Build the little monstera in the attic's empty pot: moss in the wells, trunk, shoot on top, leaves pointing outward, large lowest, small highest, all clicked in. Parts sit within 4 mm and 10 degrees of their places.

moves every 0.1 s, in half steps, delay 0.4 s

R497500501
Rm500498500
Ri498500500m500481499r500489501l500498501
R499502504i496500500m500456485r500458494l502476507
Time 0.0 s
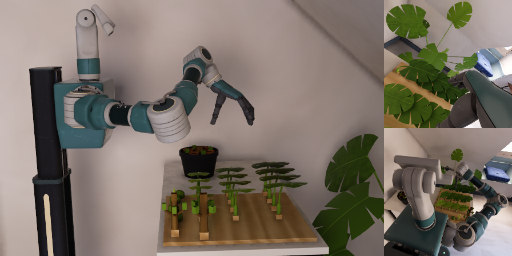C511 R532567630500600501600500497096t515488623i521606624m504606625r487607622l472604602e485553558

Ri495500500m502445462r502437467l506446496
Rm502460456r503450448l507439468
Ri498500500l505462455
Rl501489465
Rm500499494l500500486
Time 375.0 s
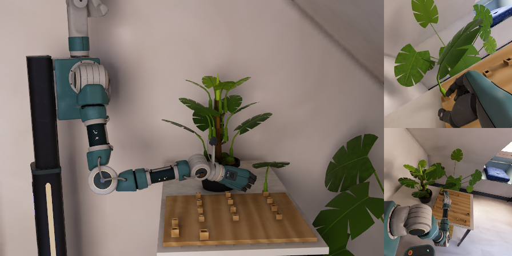C511 R554629670547544577584505446016t515525624i515568625m506544574r490540566l479539560e428617637

hold
hold
hold
hold
R506508513e509498493
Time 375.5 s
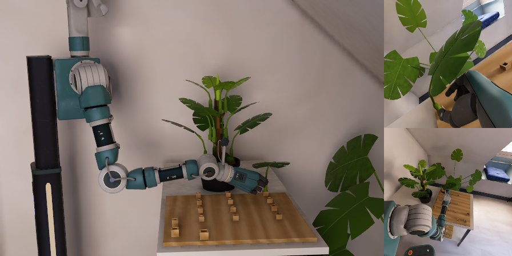C511 R560630668553545572579506439016t515525624i515568625m506544574r490540566l479539560e433617644

R514518524501498498500e516494491
R519524530e521494501
R519524530
R515520529
R513516524500498500500
R506510513
hold
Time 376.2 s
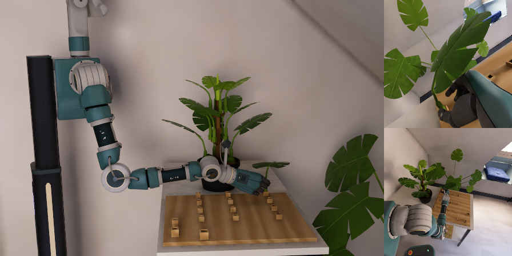C511 R563633671553545572579505439016t515525624i515568625m506544574r490540566l479539560e435617643

hold
Rt500503500i500498500
Rt500505500i500496500
Rt500505500i500496500
Rt500505500i500496500
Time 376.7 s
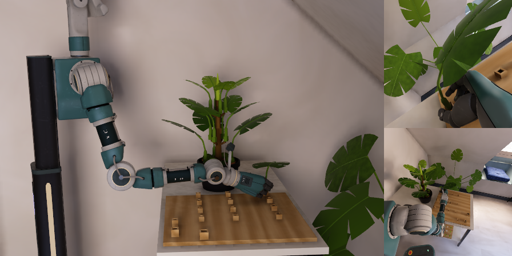C511 R566636676552545573580505440016t515525624i515568625m506544574r490540566l479539560e439616646

Rt500504500i500496500
Rt499504500i500496500
Rt499505500i500495500
Rt500505500i501495500
Rt500501500i500499500
Rt501506498i501493498m500500499r500500499l500500499
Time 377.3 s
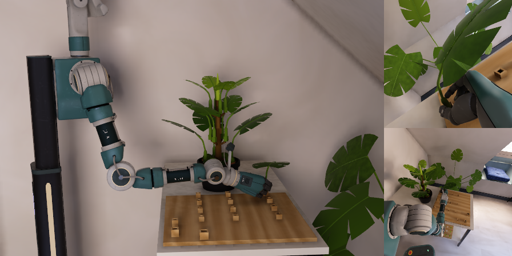C511 R566636676552545573580505440007t516532625i515563625m506544574r490540566l479539560e439616646

Rt501513495i502487495m500500497r500500497l501500497
Rt502517493i503483493
R499498502m500500497r500500497l501501497
R499488502t502517494i503484494m500500497r500500497l501501497
R497478501m500500497r500500497
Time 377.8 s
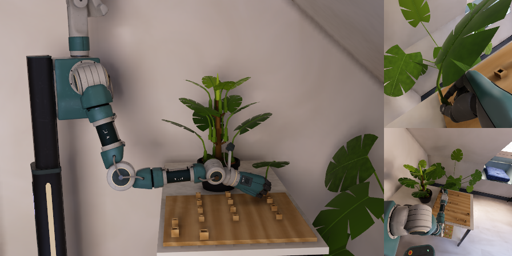C511 R566636676552545573580505440002t515535625i516560626m506544574r490540566l478539559e439616646

R497482501m500500497r500500497l500500498
hold
Rm500500497r500500497l500500498
hold
R498498499m500500497r499501498l500501498
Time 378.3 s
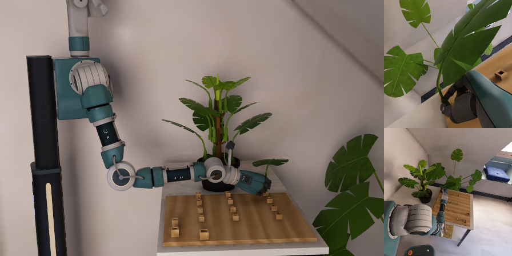C511 R566634676552545573580505440000t515536624i517559625m506544569r490540561l479540555e439616646

R497486501e502500490
R496472501m500501498r500501499e501498481
R490458505499498497500e496498482
R479446510499496496500m500501499r500501499l500501499e488500485
R457438518500492494500
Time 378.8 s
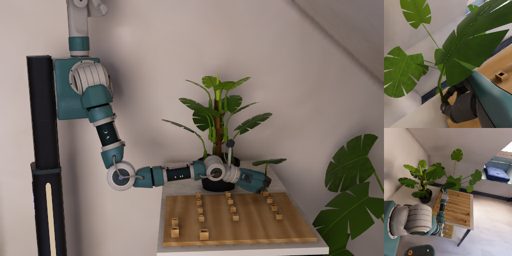C511 R566633676552545573580505440000t515537624i517559625m506544565r490540558l479540552e439616646

R437436526500486494500
R421442535500482494500r500502499
R415448541500482494500
R409458550498482495500
R412464555494484498500
